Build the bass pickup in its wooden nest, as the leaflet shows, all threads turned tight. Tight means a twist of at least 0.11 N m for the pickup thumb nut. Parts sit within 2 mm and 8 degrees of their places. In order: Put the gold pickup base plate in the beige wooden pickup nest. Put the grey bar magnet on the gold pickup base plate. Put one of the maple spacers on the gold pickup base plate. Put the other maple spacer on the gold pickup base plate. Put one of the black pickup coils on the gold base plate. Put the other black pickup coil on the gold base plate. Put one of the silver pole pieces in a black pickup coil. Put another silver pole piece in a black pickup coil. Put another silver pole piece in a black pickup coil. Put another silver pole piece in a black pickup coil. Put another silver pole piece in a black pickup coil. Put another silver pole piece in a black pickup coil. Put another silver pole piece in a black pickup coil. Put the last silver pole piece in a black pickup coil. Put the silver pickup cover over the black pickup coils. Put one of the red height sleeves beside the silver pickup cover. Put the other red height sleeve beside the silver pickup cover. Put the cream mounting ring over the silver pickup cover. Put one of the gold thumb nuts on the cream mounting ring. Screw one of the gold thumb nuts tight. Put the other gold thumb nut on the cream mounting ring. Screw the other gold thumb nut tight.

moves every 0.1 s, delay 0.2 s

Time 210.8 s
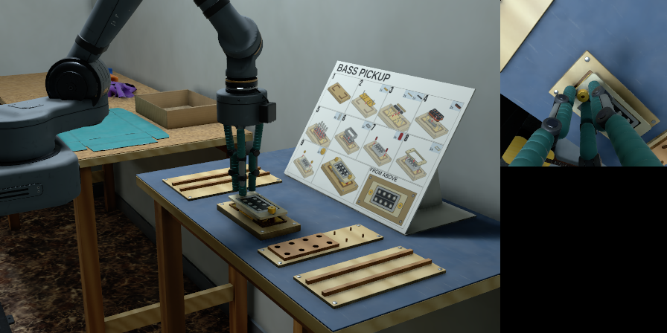C518 R493611557501600500585499552022e451495557

R500500500500441500500
R500500500500441500500
R500500500500442500500e501500499
R500500500500442500500
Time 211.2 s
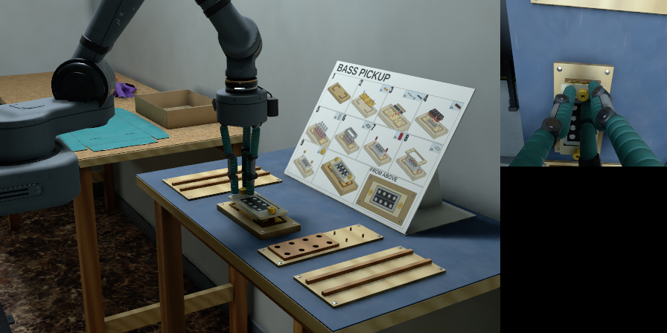C518 R493611557501600501513499599022e452493556

R499500501499442500500
R500500499499441500500
R501500499500441500500
R500500500500442500500
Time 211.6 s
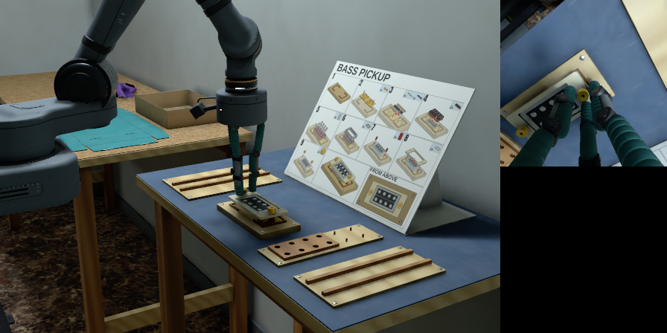C518 R492611557501600501432500573022e453493555

R499500500500442500500
R500499500500446500492
R501500500500466500500
hold
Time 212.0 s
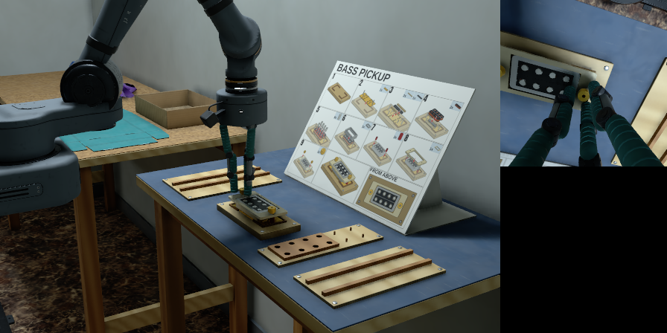C518 R492611557500600501400500504022e454492552

R500500500
R500500500500504500497
R500500500500525500500
R500500500500547500500
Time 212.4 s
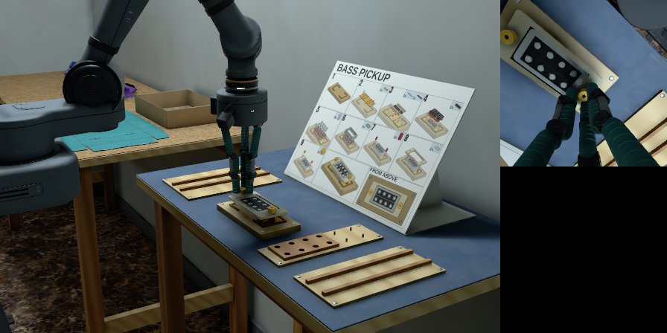C518 R493611557500600501407500463015e455492551

R500500500500557500496
R500500500501559500508
R500500500501558500500
R500500501501559500500
